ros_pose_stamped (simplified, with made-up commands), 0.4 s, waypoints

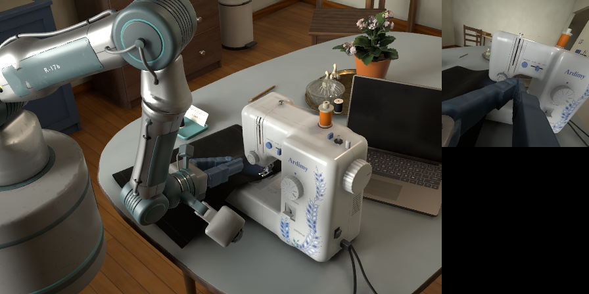R 398 -297 953, 98 -10 -18, -11 -99 -1, 0. Base. Camera -312 -979 1683, 58 59 -57, 68 -73 -7
pose: {position: {x: 0.3981, y: -0.2967, z: 0.9530}, orientation: {x: 0.767, y: -0.045, z: 0.640, w: 0.029}}
gripper: {position: 0.0000}
base: {forward: 0.0000, left: 0.0000, turn_left: 0.000}

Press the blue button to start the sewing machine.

pose: {position: {x: 0.4392, y: -0.3121, z: 0.9469}, orientation: {x: 0.763, y: -0.045, z: 0.644, w: 0.039}}
